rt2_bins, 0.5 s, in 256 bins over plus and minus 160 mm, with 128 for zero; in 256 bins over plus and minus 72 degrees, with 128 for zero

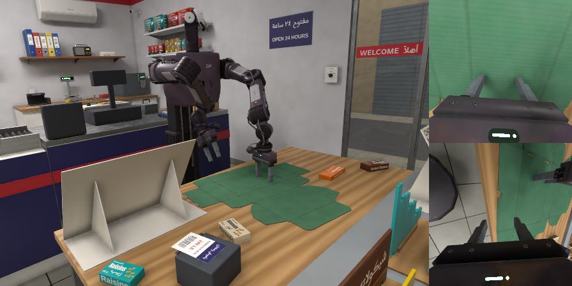R 317 -111 81, 50 1 -87, 87 1 50, 60. L 554 -24 15, 0 0 -100, -99 15 0, 70. Base. Camera 1311 -960 493, -73 63 -25, 66 75 -5

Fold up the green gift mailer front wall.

0 128 128 128 128 128 128 117 89 146 129 128 128 139 93 128 128 128
